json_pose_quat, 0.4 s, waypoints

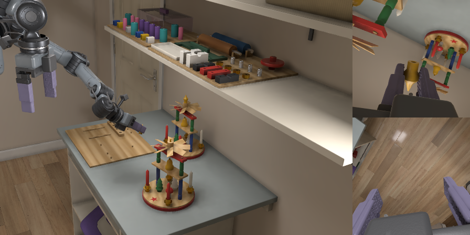R 541 -374 662, 0 0 -100, 0 -100 0, 94. L 583 306 274, 59 53 -61, -77 60 -23, 22. Base. Camera 1068 -1207 1043, -19 89 -41, 97 23 4
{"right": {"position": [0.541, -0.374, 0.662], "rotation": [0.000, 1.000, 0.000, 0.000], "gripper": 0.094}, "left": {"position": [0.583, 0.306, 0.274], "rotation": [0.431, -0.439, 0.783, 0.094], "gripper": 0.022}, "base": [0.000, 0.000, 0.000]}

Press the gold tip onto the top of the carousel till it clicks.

{"right": {"position": [0.540, -0.374, 0.662]}, "left": {"position": [0.671, 0.265, 0.308], "rotation": [0.555, -0.275, 0.766, 0.173], "gripper": 0.001}}
